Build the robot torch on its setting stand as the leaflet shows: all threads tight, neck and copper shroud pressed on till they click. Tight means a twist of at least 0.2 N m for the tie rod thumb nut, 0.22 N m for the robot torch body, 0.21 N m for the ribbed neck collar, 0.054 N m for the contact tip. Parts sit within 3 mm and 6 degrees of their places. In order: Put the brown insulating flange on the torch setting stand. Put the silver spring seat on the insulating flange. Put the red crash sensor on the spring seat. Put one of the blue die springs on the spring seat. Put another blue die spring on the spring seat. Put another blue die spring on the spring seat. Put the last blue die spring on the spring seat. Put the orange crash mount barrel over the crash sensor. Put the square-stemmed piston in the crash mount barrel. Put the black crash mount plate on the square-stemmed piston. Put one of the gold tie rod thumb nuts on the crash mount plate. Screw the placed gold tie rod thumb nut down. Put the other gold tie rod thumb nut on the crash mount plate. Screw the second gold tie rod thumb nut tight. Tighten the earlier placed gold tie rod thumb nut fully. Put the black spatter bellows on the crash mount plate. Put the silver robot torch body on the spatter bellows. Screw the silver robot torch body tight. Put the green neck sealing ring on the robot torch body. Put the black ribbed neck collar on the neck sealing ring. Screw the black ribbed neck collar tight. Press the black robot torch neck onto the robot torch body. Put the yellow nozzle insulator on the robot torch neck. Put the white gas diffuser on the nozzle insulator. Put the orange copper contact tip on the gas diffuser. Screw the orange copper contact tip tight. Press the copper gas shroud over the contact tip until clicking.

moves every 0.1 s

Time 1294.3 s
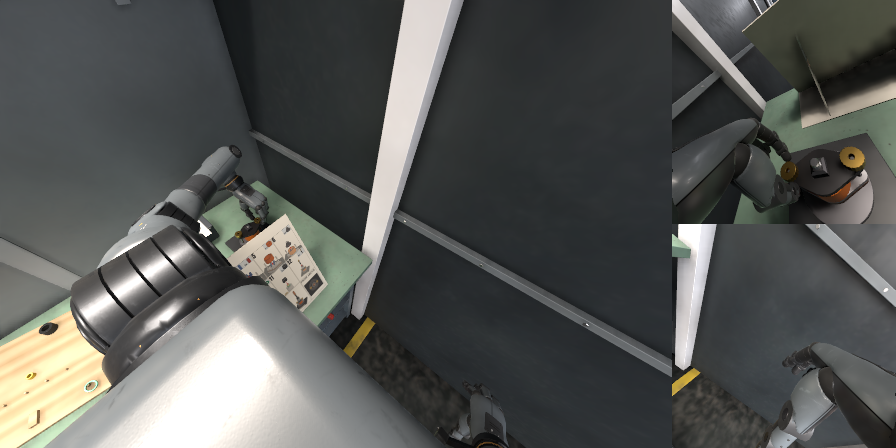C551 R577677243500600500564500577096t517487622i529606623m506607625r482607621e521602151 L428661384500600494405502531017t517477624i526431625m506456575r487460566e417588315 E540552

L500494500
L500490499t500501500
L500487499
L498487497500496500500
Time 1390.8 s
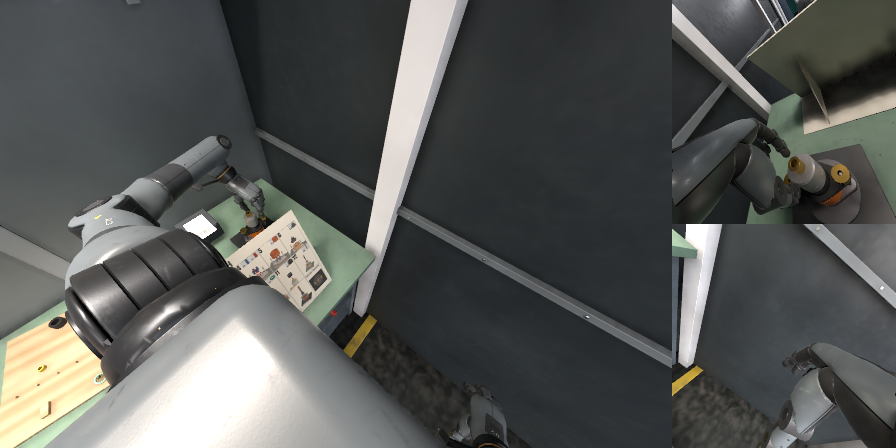C551 R577677243500600500564500577096t517487622i529606623m506607625r482607621e521602150 L426650383500600500404500527022t518479623i526423625m506456575r487459566e405577309 E540552

Lt502501500
R500500500 Lt501502500
L502500500t498504500
Lt497505500
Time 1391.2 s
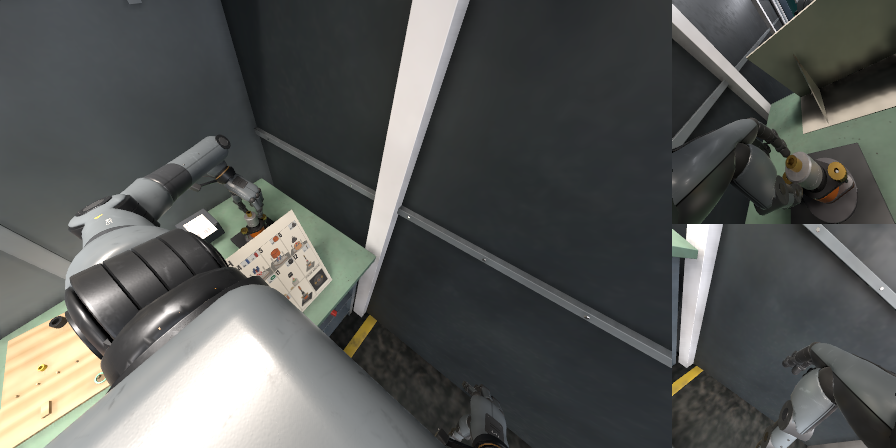C551 R577677243500600500564500577096t517487622i529606623m506607625r482607621e521602150 L426650383500600500404500526024t520481623i526423625m506456575r487459566e405577309 E540552

L500500500
L493500503
L487501505
L490501500
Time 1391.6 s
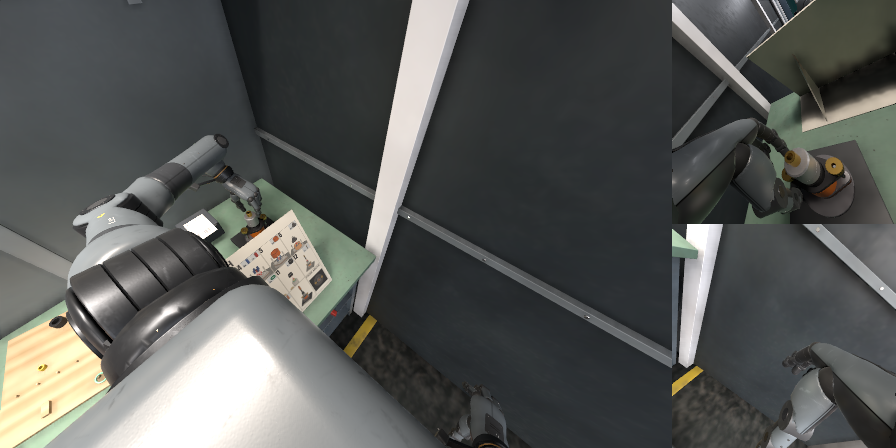C551 R577677243500600500564500577096t517487622i529606623m506607625r482607621e521602151 L424650384500600500404500526029t517484623i526422625m506456575r487459566e406577311 E540552

L496501491
L495501485
L491500484i500504499e488492489
L488500488i500505499e492493493
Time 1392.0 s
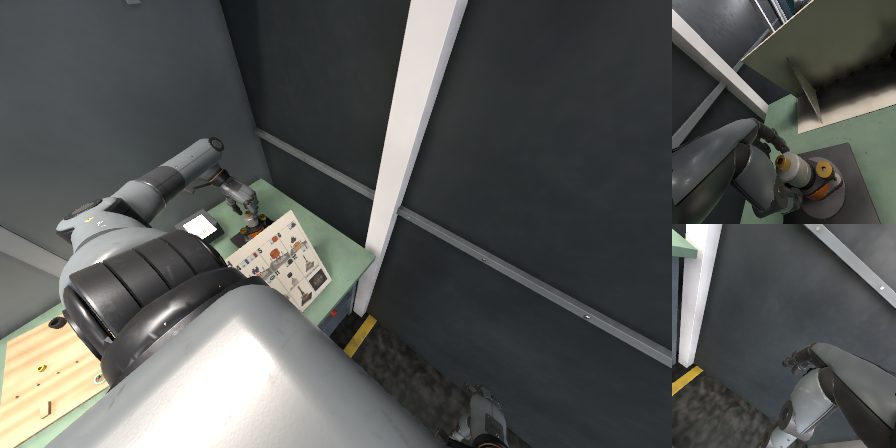C551 R577677243500600500564500577096t517487622i529606623m506607625r482607621e521602151 L421650380500600500404500526030t517484623i527419625m506456575r487459566e402575306 E540552

L486501493i499507499
L504501492i499508499
L526501489i499509499
L527500496
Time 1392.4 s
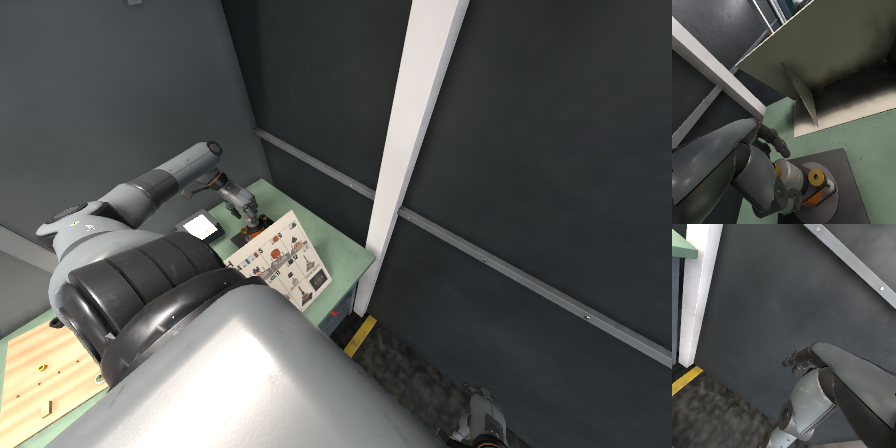C551 R577678243500600500564500577096t517487622i529606623m506607625r482607621e521602150 L424651375500600500404500526027t517485623i526425624m506456575r487459566e400575302 E540552

L512499507i500499501
L506499514i500497501
L508500515t498495500
R501500500 L513500512500501500500
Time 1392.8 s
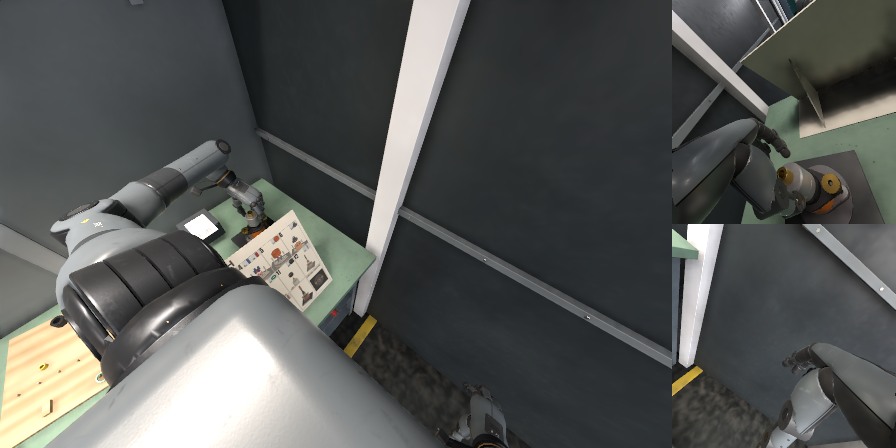C551 R577678243500600500564499577096t517487622i529606623m506607625r482607621e521602151 L428651379500600500403500526034t518490624i526424625m506456575r487459566e403576306 E540552

L516500508t497492500i500499500
L498499509t498490500
L474499511t500488500
R500500500 L473500503t501494500
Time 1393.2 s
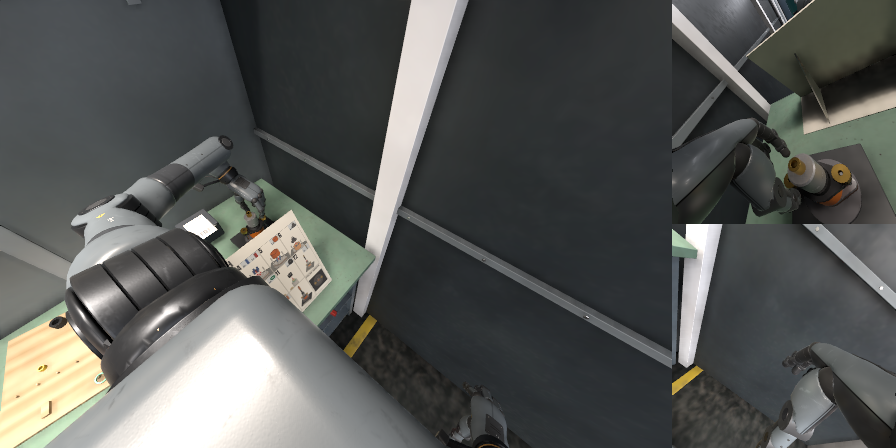C551 R577678243500600500564500577096t517487622i529606623m506607625r482607621e521602151 L425650384500600500404500527026t515482624i526423625m506456575r487459566e406577311 E540552

L488501492t502501500
L494501486t502504500
R499500500 L491500484i500504500
L487500487t500502500e491493491
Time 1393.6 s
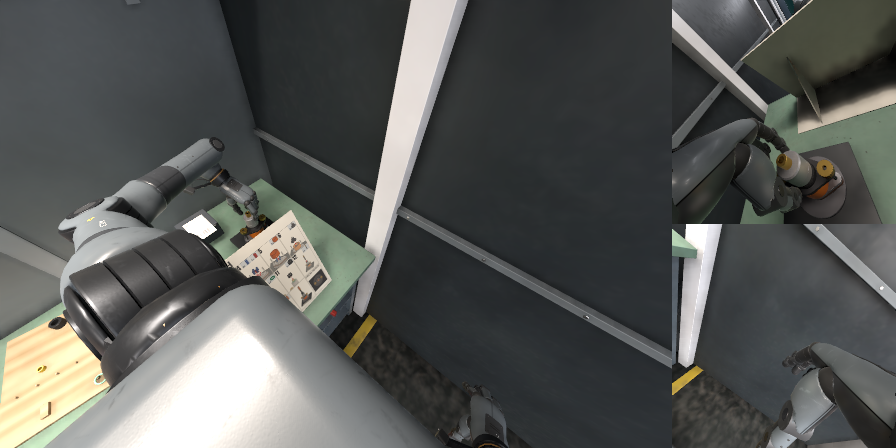C551 R577678243500600500564500577096t517487622i529606623m506607625r482607621e521602150 L421651380500600500404500527030t517484624i527418625m506456575r487459566e403576306 E540552

L486500492i500507499
L504501492i499508499
L526501489i499509499
L527500496
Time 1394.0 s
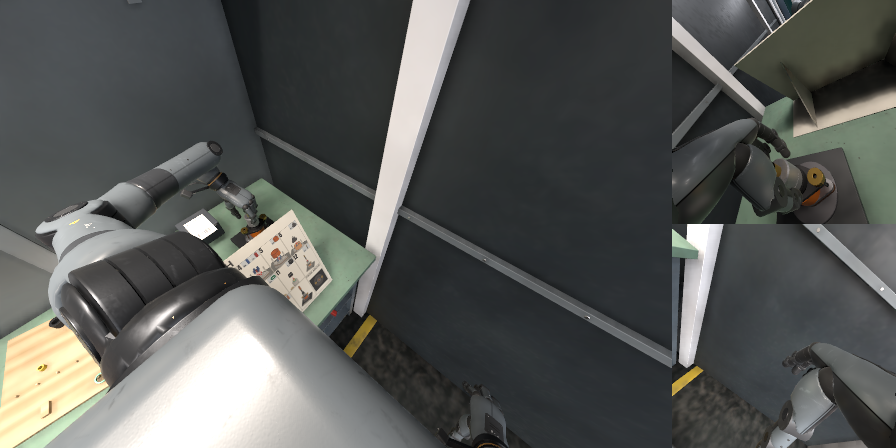C551 R577677243500600500564500577096t517487622i529606623m506607625r482607621e521602150 L424651375500600500404500527027t517484624i526425624m506456575r487459566e400574302 E540552

R501500499 L513499507i500499500
R501500499 L507499514i500497501
L509500515t498496500
L513500513t498494499i500498500
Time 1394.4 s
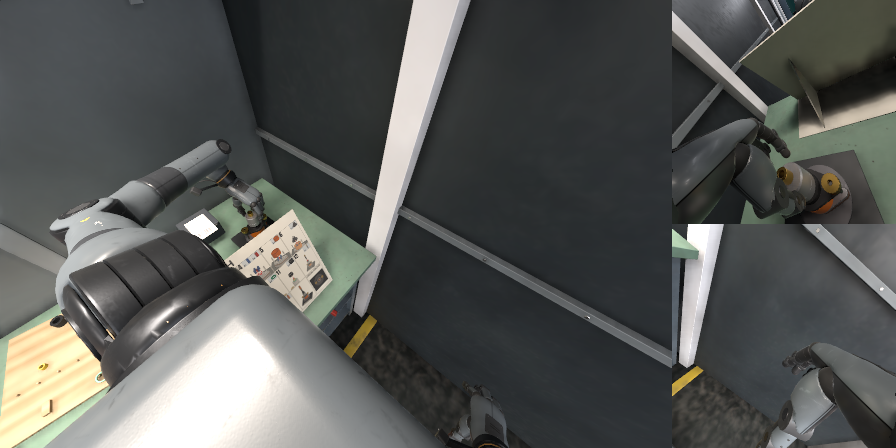C551 R577677243500600500564500577096t517487622i529606623m506607625r482607621e521602151 L428651380500600500404500527034t518490624i526424625m506456575r487459566e403576307 E540552

L515500508t498492500
L498499508t499490499
L475499510t501489499
L473500503
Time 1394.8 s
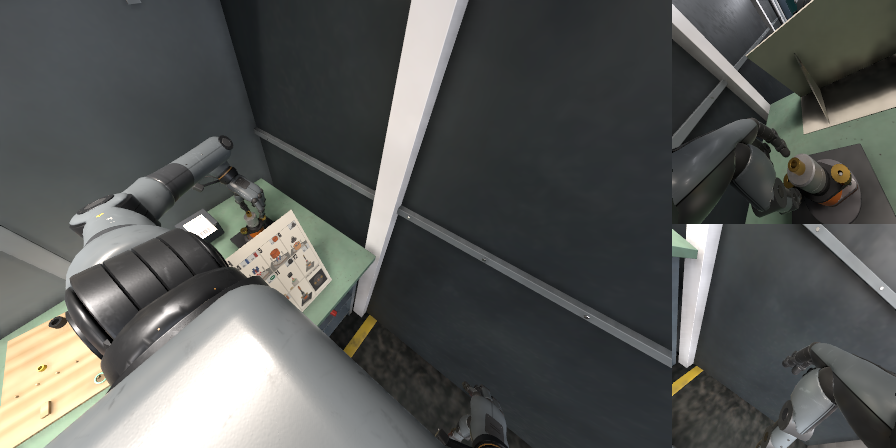C551 R577677243500600500564500577096t517487622i529606623m506607625r482607621e520602151 L425650384500600500404500527026t516482623i526423625m506456575r487459566e406577311 E540552

L488501492t501501500
L494501486t501504501
R500500500 L491500484i499504500e489494488
L487500487e492494492
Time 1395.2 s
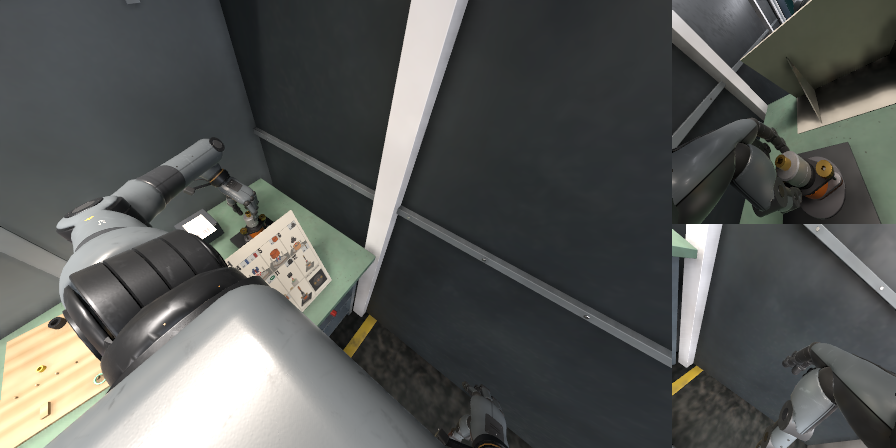C551 R577677243500600500564500577096t517487622i529606623m506607625r482607621e521602150 L421651379500600500404500527030t517484624i527418625m506456575r487459566e402575306 E540552

L486500493i500507500e495496495
L504501493i499508500e494497492
L527501490
L527500496i500505500
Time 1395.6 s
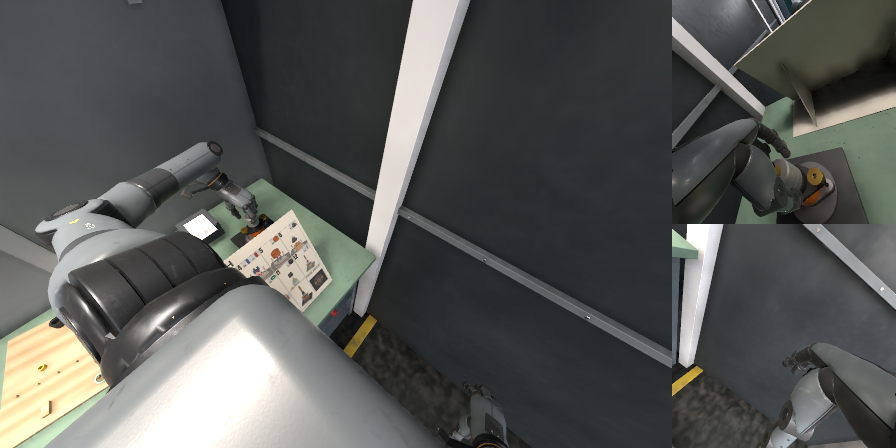C551 R577677243500600500564500577096t517487622i529606623m506607625r482607621e521602150 L424651375500600500404500527027t517485624i526425625m506456575r487459566e400574303 E540552

R501500499 L513499507i500499500
R501500499 L507499514t499498500i500497500
L508500515t497495500
L513500512t497494499i500498500
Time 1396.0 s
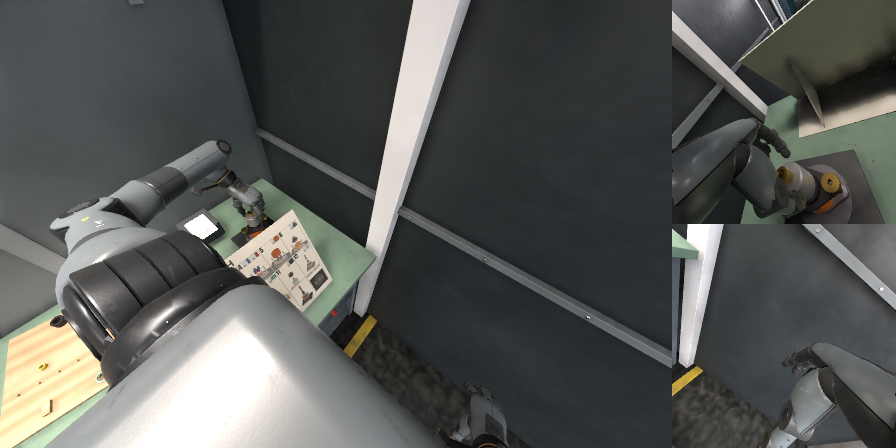C551 R577677243500600500564499577096t517487622i529606623m506607625r482607621e521602151 L428651380500600500404500527033t518490624i526424625m506456575r487459566e403575307 E540552

L516500508t498492499
L505499506t499490499
L488499505t501489500
L484499503t502491500
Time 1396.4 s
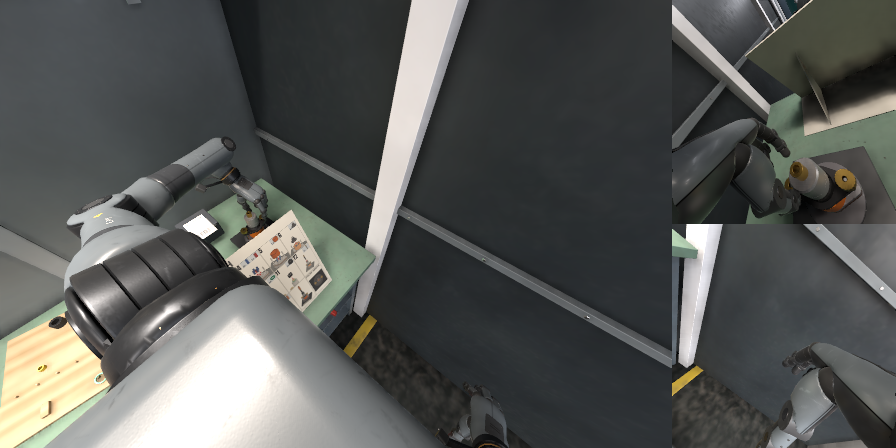C551 R577677243500600500564500577096t517487622i529606623m506607625r482607621e521602150 L428651383500600500404500527027t515483623i526423625m506456575r487459566e405576310 E540552

Lt502496500
Lt501503500
L499500500t500505500
hold
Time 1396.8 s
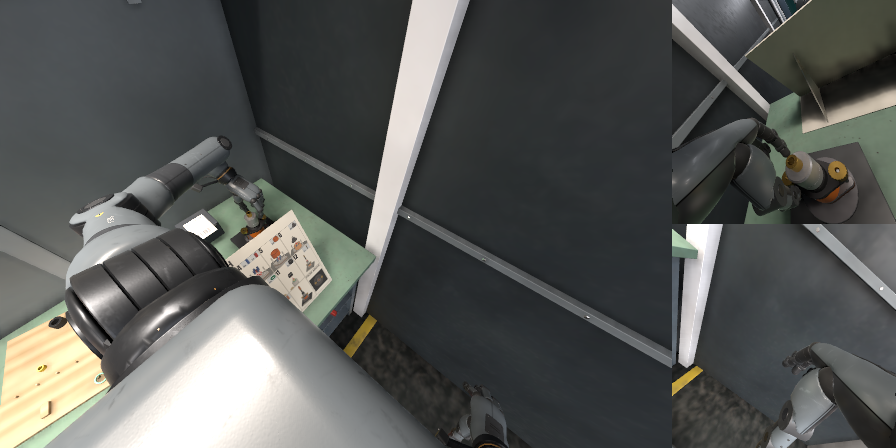C551 R577677243500600500564500577096t517487622i529606623m506607625r482607621e521602150 L426651383500600500404500527026t517482623i526423625m506456575r487459566e406576310 E540552

R500500500
L500500499500499500500t500502500i500499500
L496502494500492500500
L492505488500483500500
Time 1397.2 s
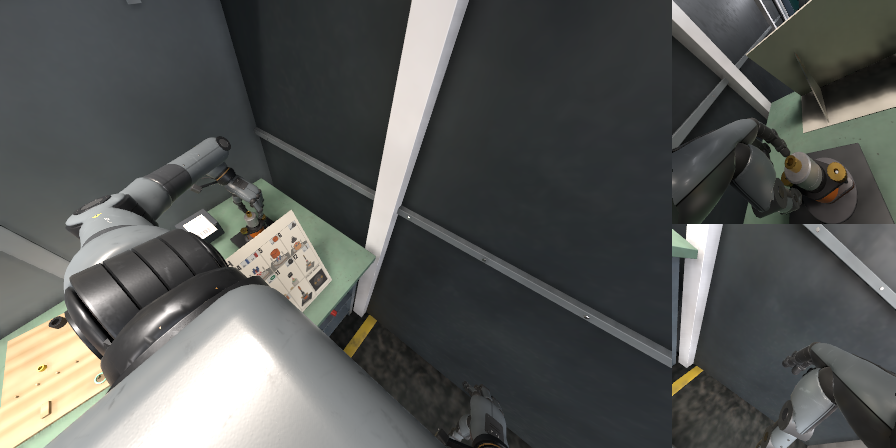C551 R577677243500600500564500577096t517487622i529606623m506607625r482607621e521602150 L426651382500600500402500522029t516485623i526422625m506456575r487459566e404576308 E540552

L493504489500477500500e481494473
L497500495500475500500e484492476
L500499500501478500500e488494481
L500500501501484499500
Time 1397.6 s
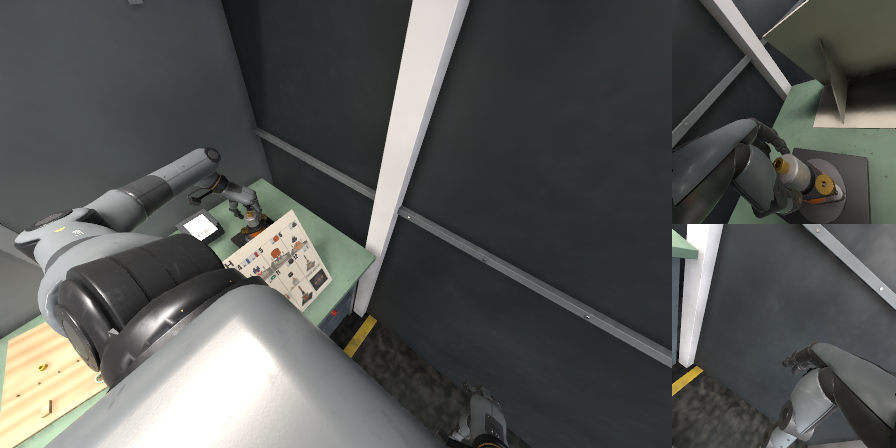C551 R577677243500600500564500577096t517487622i529606623m506607625r482607621e521602151 L424652380499600500401499487029t516485623i526422625m506456575r487459566e397574298 E540552

L500500501500491499500
hold
hold
L500500499t501498500i500502500
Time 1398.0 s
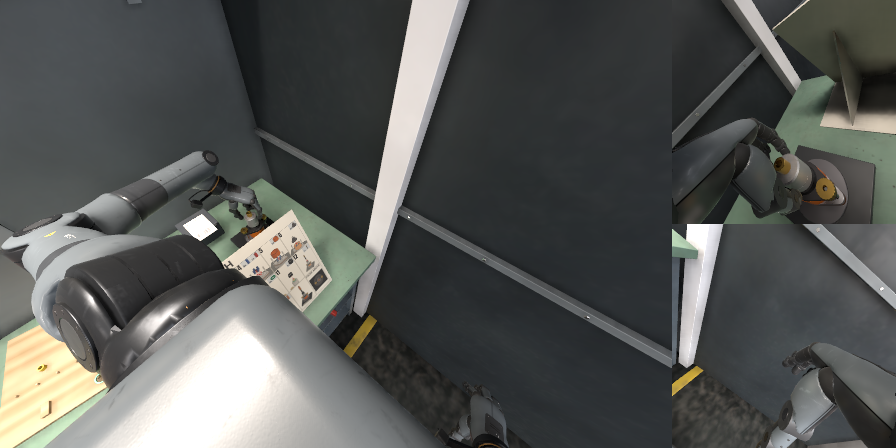C551 R577677243500600500564500577096t517487622i529606623m506607625r482607621e521602150 L424652380500600500402500479029t516485623i526422625m506456575r487459566e396573296 E540552

Lt501495500i500505500
Li499505500
Lt500496500i500506500
Lt500496500i500501500
Lt500498500i500505499
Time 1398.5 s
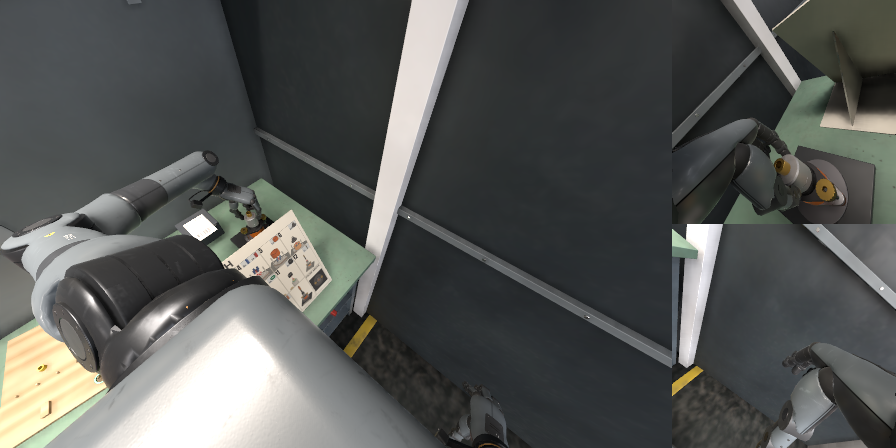C551 R577677243500600500564500577096t517487622i529606623m506607625r482607621e521602150 L424652380500600500402500479023t517481623i526426625m506456575r487459566e396573296 E540552

Lt501485497i499517495m500500498r500500499
Lt502472492i497529490m500500497r500500497
Lt503467489i497534487m500500497
Li497533487m500500497r500500497
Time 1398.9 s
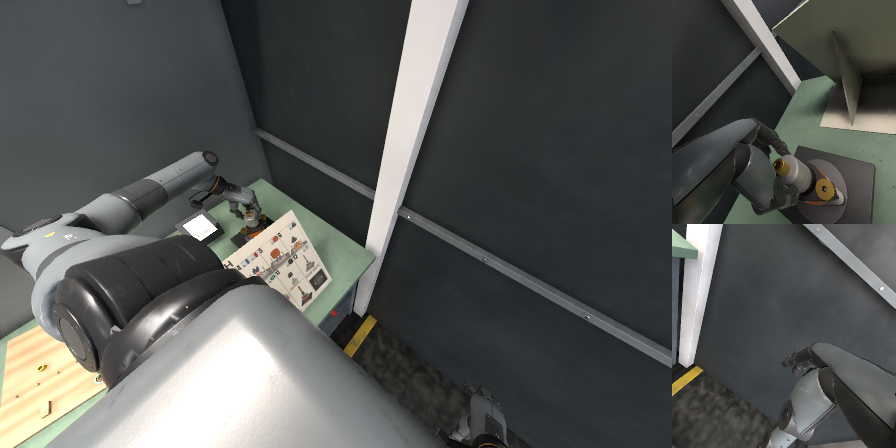C551 R577677243500600500564500577096t517487622i529606623m506607625r482607621e521602150 L424652379500600500402500479020t515478623i526428625m506456572r487459564e396573295 E540552

Lt506467489i497534487m500500497r500500497
Lm500500497
Lm500500497r500500497
hold
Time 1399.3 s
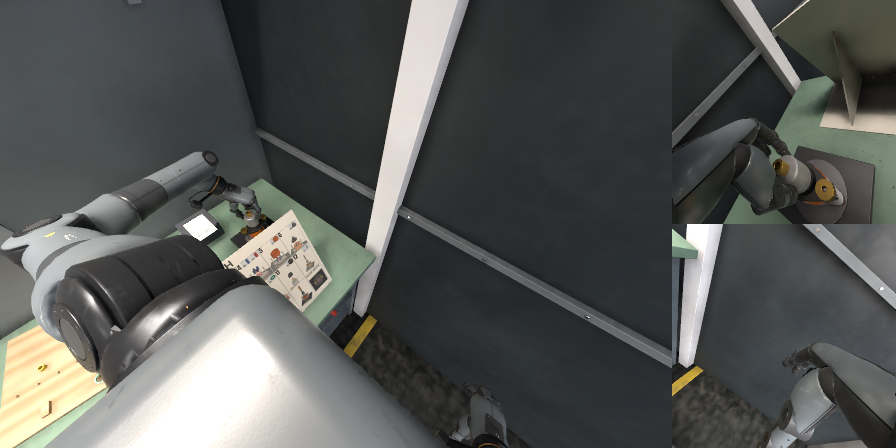C551 R577677243500600500564500577096t517487622i529606623m506607625r482607621e521602151 L424652379500600500402500479019t514478623i526429625m506456568r487459560e396573296 E540552

L500500500500504501500t508467489i497534486m500500497r500499497
L500500500500509501500
L500500501500511500500
L500500500500512500500m500499498r500499499
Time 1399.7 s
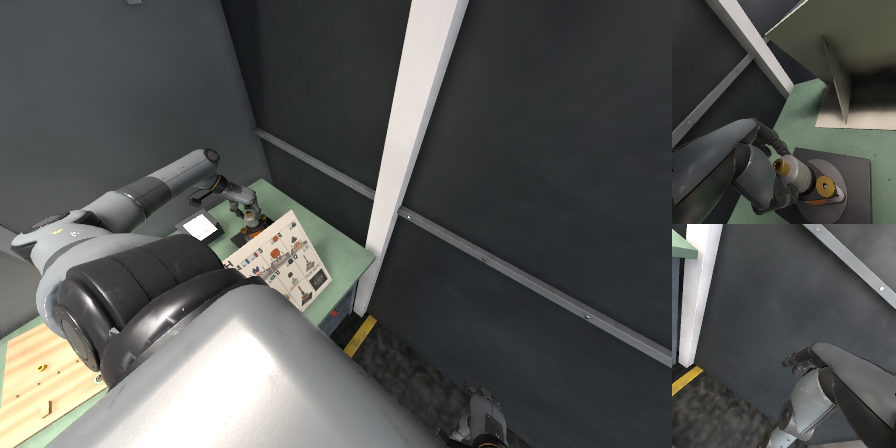C551 R577677243500600500564500577096t517487622i529606623m506607625r482607621e521602150 L424652380500600500400500490020t515478623i526429625m506456565r487458558e397574298 E540552

L500500500500512500500
L500500500500512500500
L500500500500512500500
L500500500500511500500
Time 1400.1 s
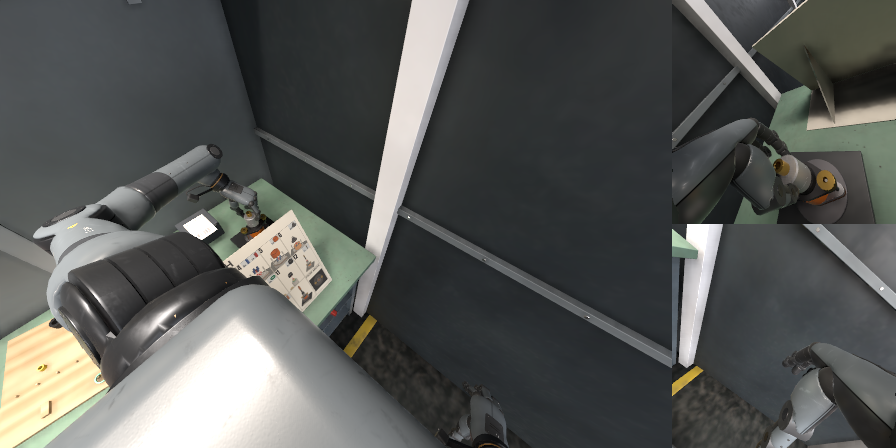C551 R577677243500600500564500577096t517487622i529606623m506607625r482607621e521602150 L424652380500600500400500508020t515478623i526429625m506455564r486457557e400575302 E540552

L500500500500511501500
L500500500500512501500
L500500500500512500500
L501500500500512500500
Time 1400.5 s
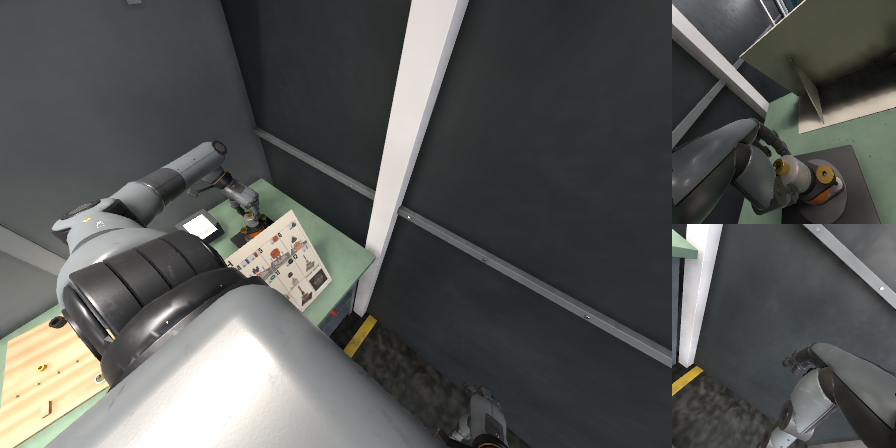C551 R577677243500600500564500577096t517487622i529606623m506607625r482607621e521602150 L424652379500600500403500526020t515478623i526429625m506455564r486457557e403576306 E540552

L501500500500512500500
L500500500500511500500
L500500499499511501500
L500500499499512501500t508467488
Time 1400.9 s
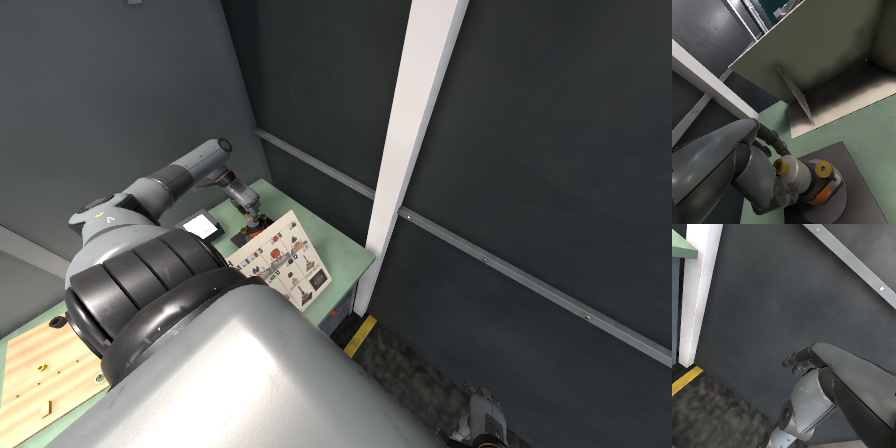C551 R577677243500600500564500577096t517487622i529606623m506607625r482607621e521602150 L424652379500600500409500542020t515478623i526429625m506455564r486457557e406577310 E540552

L500500499500512500500
L500500499500512500500
L500500499500512500500
L501500499500511500500
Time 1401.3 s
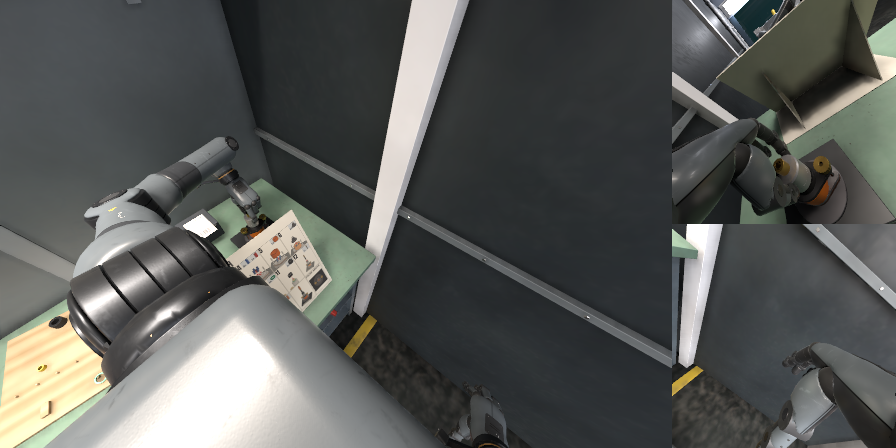C551 R577677243500600500564500577096t517487622i529606623m506607625r482607621e521602150 L424652379500600500419500558020t516478623i526429625m506455564r486457557e409577314 E540552

L501500499500511500500
L500500499500512500500
L500500499500512500500
L500500499500512501500
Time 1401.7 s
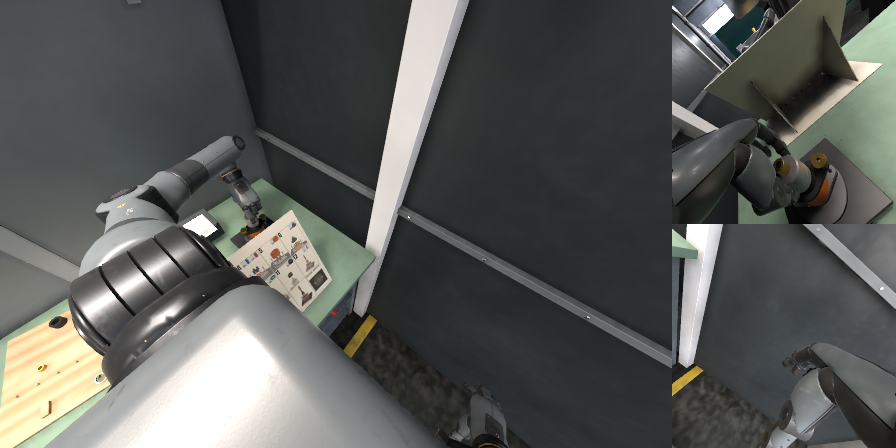C551 R577677243500600500564500577096t517487622i529606623m506607625r482607621e521602150 L425652379500600500430500572020t516479623i526429625m506455564r486457557e411577316 E540552

L500500499500511501500
L500500499499511500500
L500499499499512500500
L500500499500512500500
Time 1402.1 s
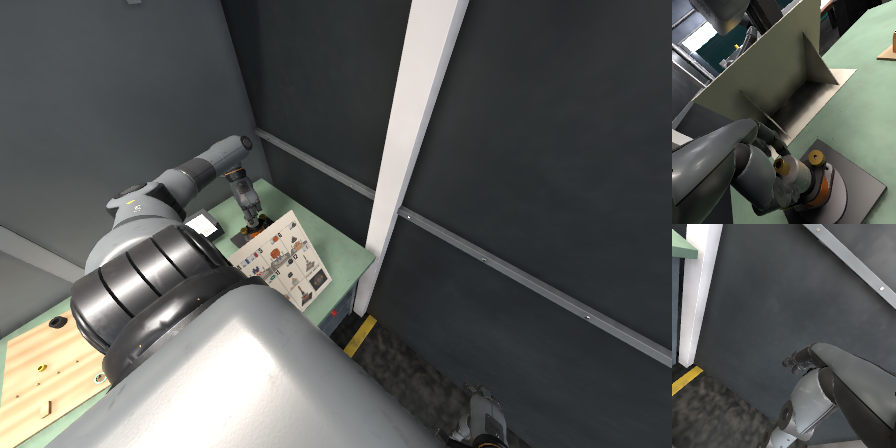C551 R577677243500600500564500577096t517487622i529606623m506607625r482607621e521602150 L425652379500600500444500583020t516479623i526429625m506455564r486457557e414578319 E540552

L500500499500512500500
L500499499500512500500e503497504
L500499499500511500500
L500500499500511500500
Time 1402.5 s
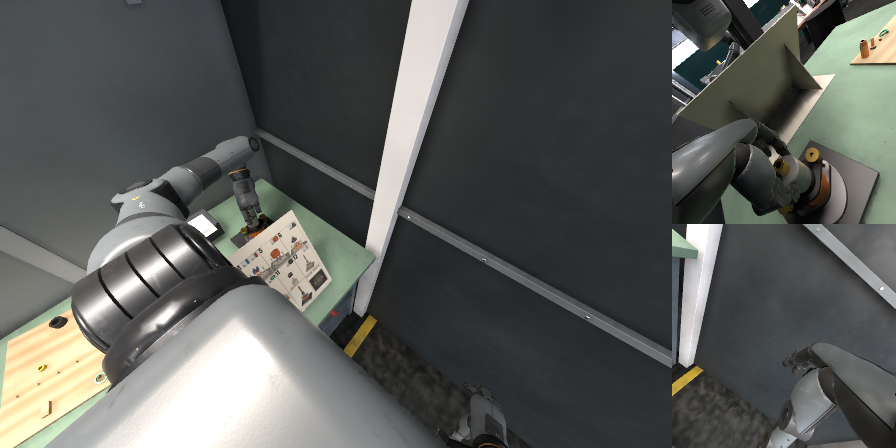C551 R577677243500600500564500577096t517487622i529606623m506607625r482607621e521602150 L425652379500600500459500591020t516479623i526429625m506455564r486457557e415577320 E540552

L500500498500512500500
L500499498500512500500
L500499499500508500500
hold
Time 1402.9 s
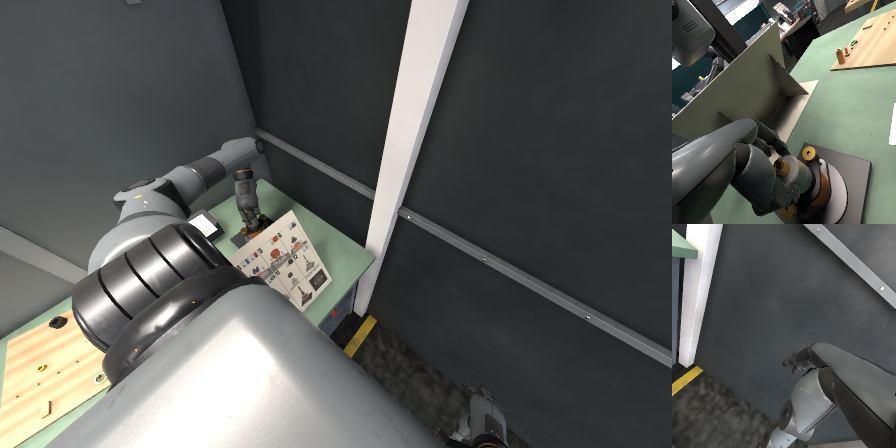C551 R577677243500600500564500577096t517487622i529606623m506607625r482607621e521602150 L425652378500600500474500597020t516479623i526429625m506455564r486457557e415577321 E540552

Lt508465488
hold
Lt507470491i498529489
Lt503487498i499513497
Lt499500500i500499500
Lt500501500
Lt500501500i500498500
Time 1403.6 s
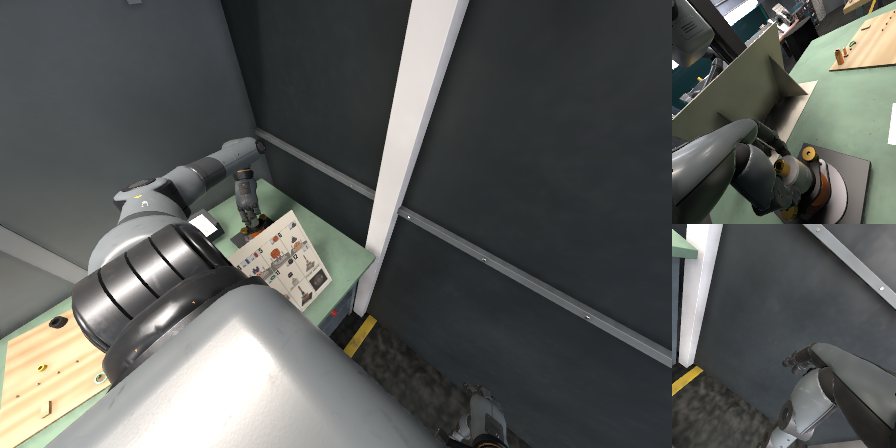C551 R577677243500600500564500577096t517487622i529606623m506607625r482607621e521602150 L425652378500600500474500597024t516482623i526427625m506455564r486457557e415577321 E540552

Lt500501500i500498500
Lt501504500i501496500m500500501
Lt501506500i500495500m500501505r500501504
Lt501504500i500497500m500502507r500502506
Lt500501500m500501507r500502507
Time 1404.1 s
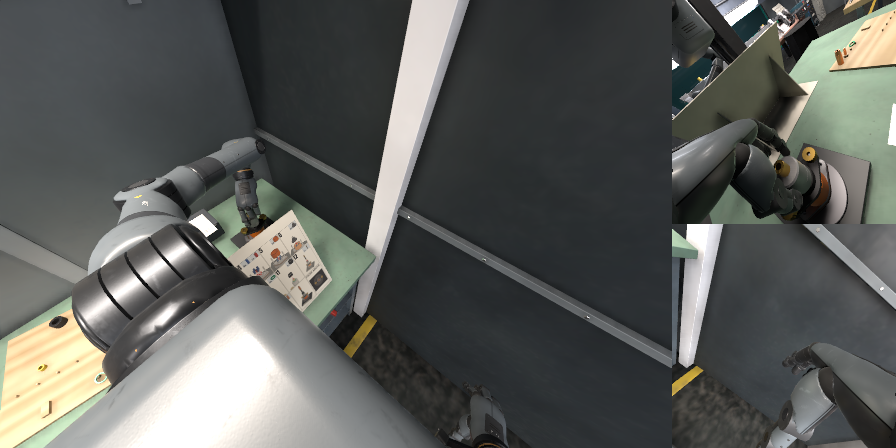C551 R577677243500600500564500577096t517487622i529606623m506607625r482607621e521602151 L425652378500600500474500597031t517487623i526422625m506456568r487459560e415577321 E540552

Lt500499500m500500506r500501505
Lr500500504
hold
hold
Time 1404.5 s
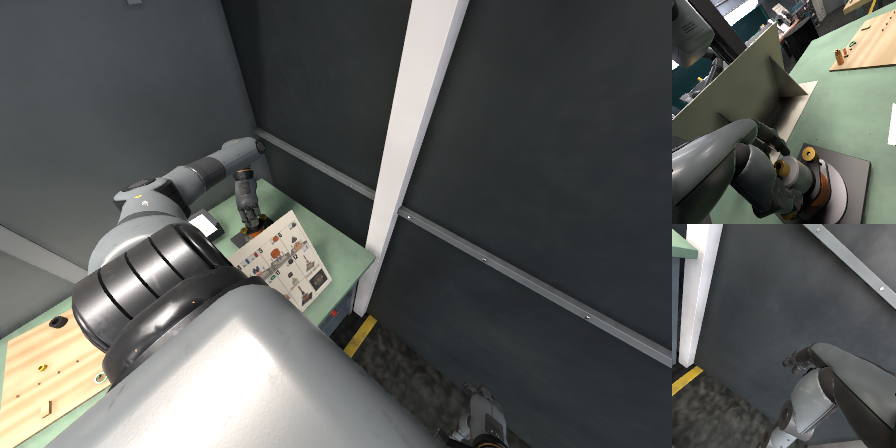C551 R577677243500600500564500577096t517487622i529606623m506607625r482607621e521602150 L425652378500600500474500597030t517486623i526422625m506457574r487460566e415577321 E540552

L500500500500488500500m500500501
L500500501500476500500
L499501501500468500500
L499501501500464500500
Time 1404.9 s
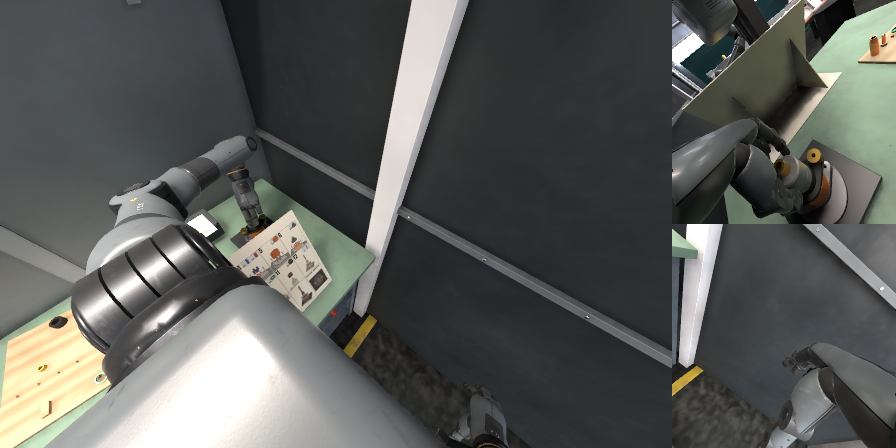C551 R577677243500600500564500577096t517487622i529606623m506607625r482607621e521602150 L425652379500600500446500584030t517486623i526422625m506457575r487460567e414577319 E540552

L499500500500462500500e482496483
L499499500500461500500
L499499500501461499500
L499500500501461499500
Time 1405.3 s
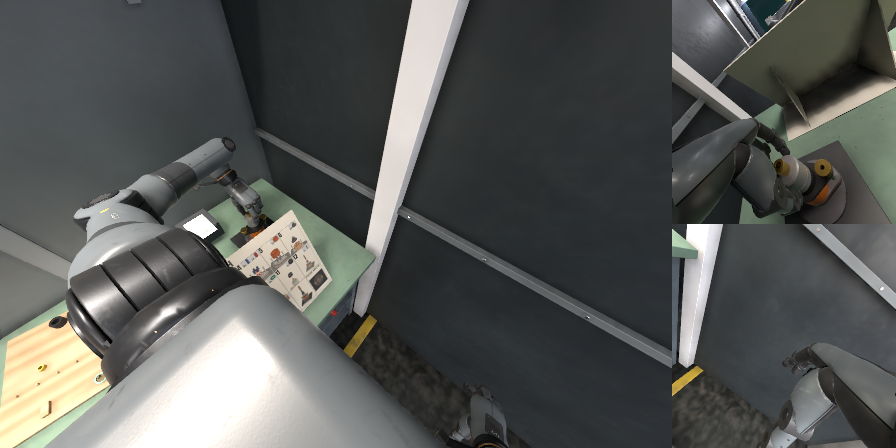C551 R577677243500600500564500577096t517487622i529606623m506607625r482607621e521602150 L425652379499600500408500540030t517486623i526422625m506457575r487460567e405576310 E540552

L498500500501462500500
L498500500501462500500e479493469
L499500500501464499500
L499499500501467499500
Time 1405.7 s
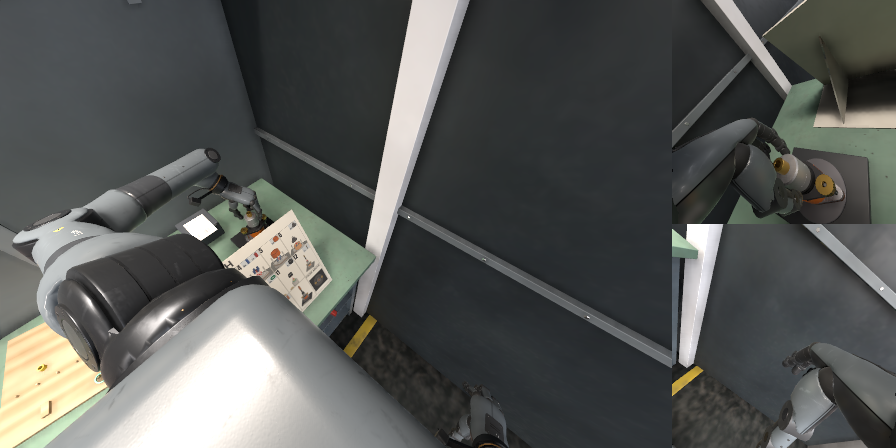C551 R577677243500600500564500577096t517487622i529606623m506607625r482607621e521602150 L424652379499600500401499484030t517486623i526422625m506457575r487460567e396573297 E540552

L500500500501474500500
L500500500501483500500e493493487
L500500500500491499500
hold
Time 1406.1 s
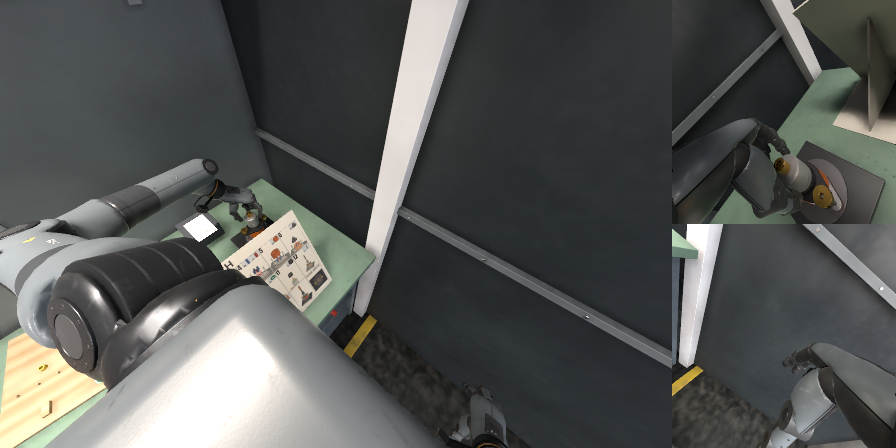C551 R577678243500600500564500577096t517487622i529606623m506607625r482607621e521602151 L423652380500600500410500456030t517486623i526422625m506457575r487460567e393571291 E540552

hold
hold
Lt500497500i500503500
Lt500495500i499505500
Lt500495500
